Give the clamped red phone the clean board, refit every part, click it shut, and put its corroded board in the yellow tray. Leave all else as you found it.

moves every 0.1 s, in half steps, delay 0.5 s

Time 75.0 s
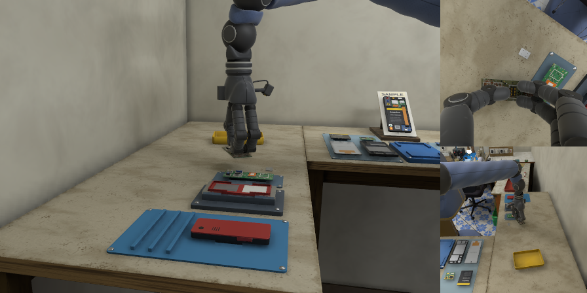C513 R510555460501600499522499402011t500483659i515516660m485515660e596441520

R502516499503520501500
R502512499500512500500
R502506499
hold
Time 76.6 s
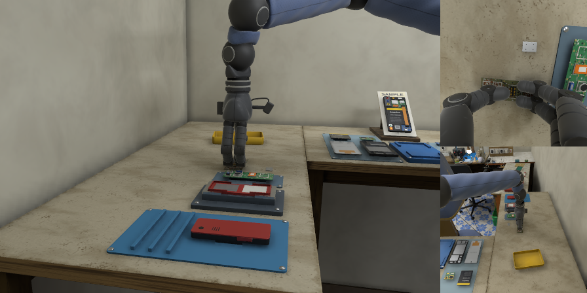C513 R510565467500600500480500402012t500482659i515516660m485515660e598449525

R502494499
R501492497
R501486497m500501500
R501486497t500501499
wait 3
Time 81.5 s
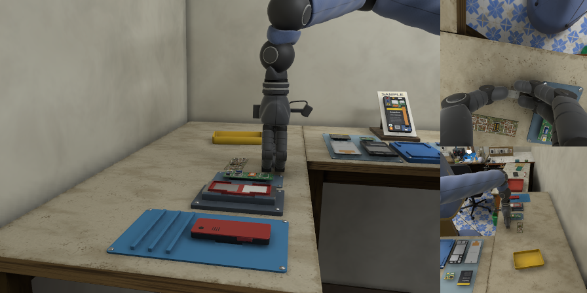C513 R531566458500600500490500401012t500479659i515509660m485518660e607449530

R502474495
R499464489
R494458470e489464478
R488458448e475438459
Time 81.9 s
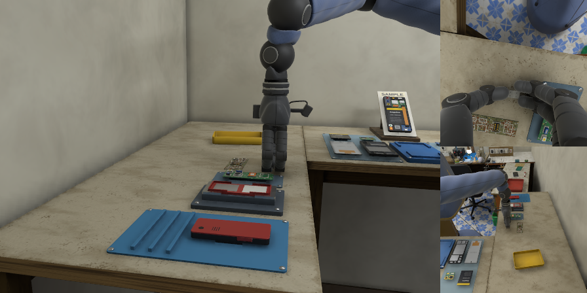C513 R531565458500600500490500401012t500480659i515510659m485519660e607449530

R482472431502502499500e458446451
R480490423e447474455
R483506433e451494468
R486514449e462504481
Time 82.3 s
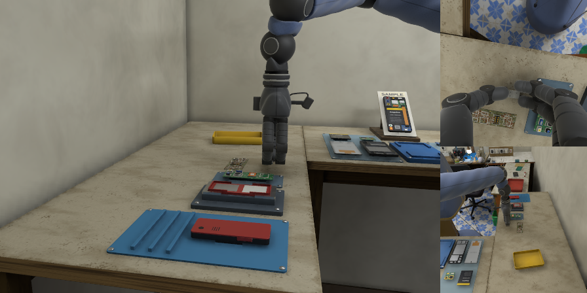C513 R530559455500600500490500401012t500480659i515510659m485519660e606444527

R495518471e476512492
R498520487e487516502
R499514494
R500506496
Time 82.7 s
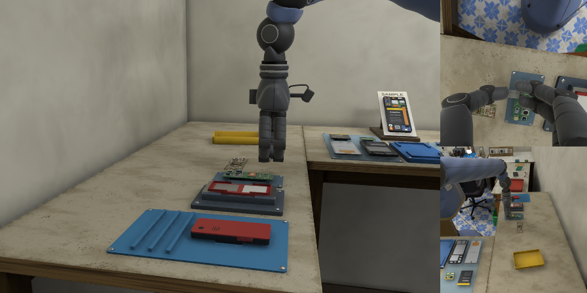C513 R527556441500600501489501401012t500480659i515510659m485519660e599436519

hold
hold
R502498499
hold
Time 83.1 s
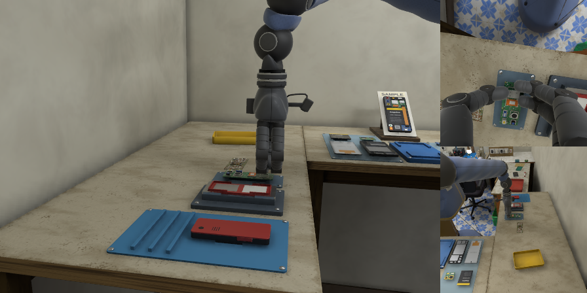C513 R525560436500600501489501401012t500480659i515510659m485519660e592437515

hold
hold
hold
hold
hold
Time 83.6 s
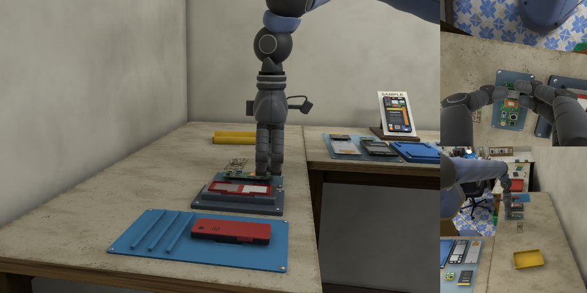C513 R525561436500600500489500401012t500480659i515510659m485519660e591438515

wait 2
R501500497500502500500
R501502497
R502502499
R502502499
hold
R501500497
R501500497
hold
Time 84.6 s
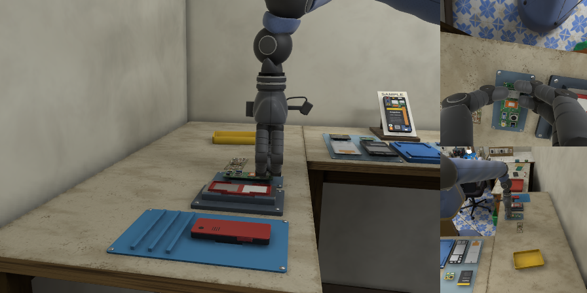C513 R525562436500600500488500401012t500480659i515510659m485519660e591438515

hold
hold
hold
hold
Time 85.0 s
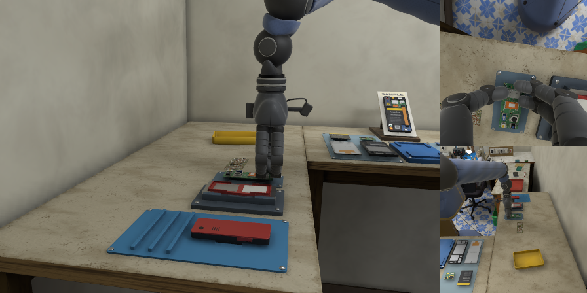C513 R525562436500600500488500401012t500480659i515510659m485519660e591439515

Rt500501499m500499499
Rt500499500m500499500
Rt500498500i500502500m500502500
Rt500497500i500503500m500503500
Rt500496500i500505500m500505500
Rt500496500
Rt500498500m500504500
Rm500503501
Rt500501500
Ri500506500m500498500
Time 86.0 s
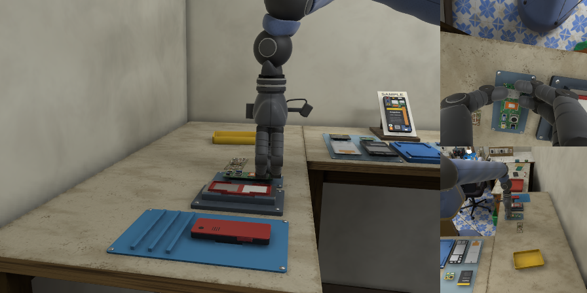C513 R525562436500600500488500401015t500478659i515512659m485520660e591439515

Rm500497500
Rt500501500i500505501
Rm500498500
R501494497t500492500i500510501m500507500
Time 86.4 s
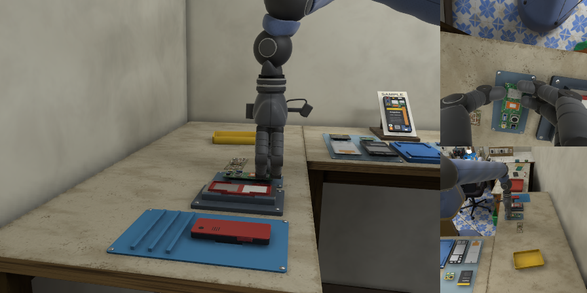C513 R525563436500600500488500401022t500475659i515515659m485524660e591439515

R501490497t500490500i500511500m500510500
R496486500500502500500
R485484501500506500500
R472486502500510500500
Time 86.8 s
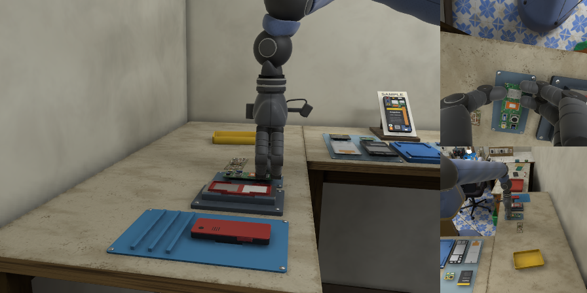C513 R525563436500600500488500401022t500477659i515520660m485522660e591439515

R458492505500514500500e484502490
R458498505500514500500e481504489
R470502503e487508495
R485502501501504502500e493508499
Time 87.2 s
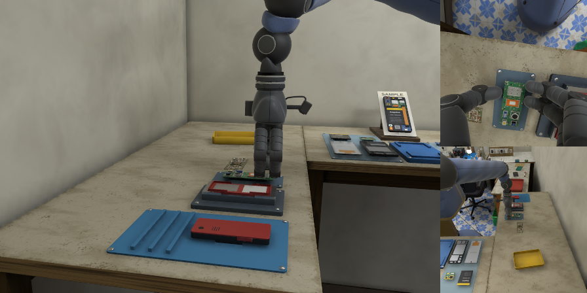C513 R524560437500600500486500401041t500467659i515531660m485531660e591438515

R496500500e496508502
Re499504503
hold
hold
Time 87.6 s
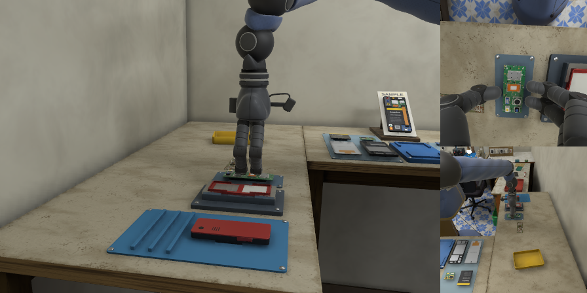C513 R515560438501600500478500403042t500467659i515531660m485532660e587438512

hold
hold
hold
hold
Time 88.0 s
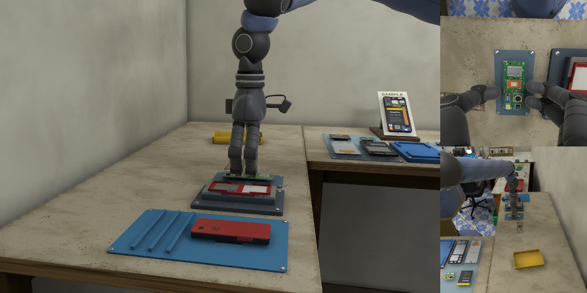C513 R515561438500600500477500403042t500467659i515531660m485532660e587439512

hold
hold
R501500497
R501504497500498500500
R501506497
R501506497500498500500
R502504499
R502504499
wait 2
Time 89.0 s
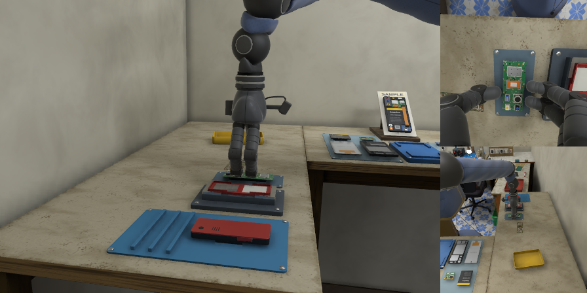C513 R515562438500600500478500403042t500467659i515531660m485532660e587439512

hold
Rt500501500i500495500m500495500
hold
Rt500503500i500495500m500495500
